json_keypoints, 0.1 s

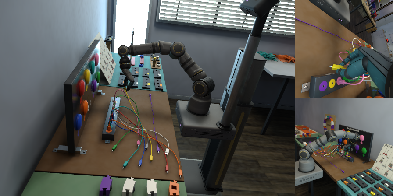R 509 -14 120, 26 8 -96, -71 70 -13, 2, tips 13 29 104, 14 50 105, 5 37 56. Base. Camera 473 1201 734, -7 -88 -48, -99 2 12
{"arm": {"points": [478.3, -24.0, 235.3, 516.8, -21.5, 121.1, 501.3, -6.3, 118.4], "thumb": [13.0, 28.9, 104.2], "index": [13.7, 49.8, 105.5], "middle": [5.4, 36.9, 56.1]}, "base": [0.0, 0.0, 0.000]}

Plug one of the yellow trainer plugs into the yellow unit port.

{"arm": {"points": [492.9, -28.1, 232.1, 543.3, -9.1, 124.4, 530.9, 6.6, 123.2], "thumb": [15.0, 32.9, 103.2], "index": [14.2, 45.1, 104.1], "middle": [5.3, 36.9, 55.9]}, "base": [0.1, 0.0, 0.000]}
